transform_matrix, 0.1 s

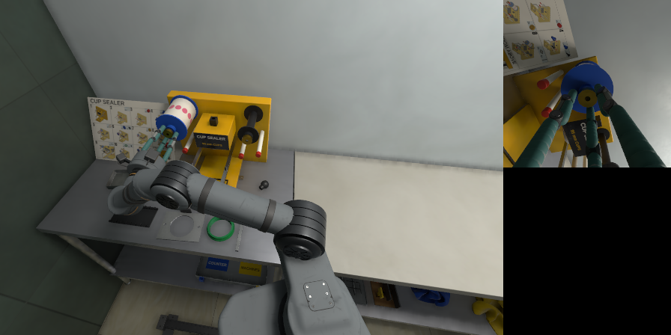R 725 280 284, 92 -39 0, 19 45 87, 42. Base. Head -15 47. Camera 17 148 808, 66 -17 -73, -26 -97 0
matrix: 0.343 0.189 0.920 0.725 0.805 0.446 -0.392 0.280 -0.485 0.875 0.001 0.284; gripper: 0.042
base: 0.000 0.000 0.000
head: -0.260 0.824

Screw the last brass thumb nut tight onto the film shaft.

matrix: 0.250 0.301 0.920 0.726 0.582 0.713 -0.391 0.281 -0.774 0.634 0.003 0.284; gripper: 0.045
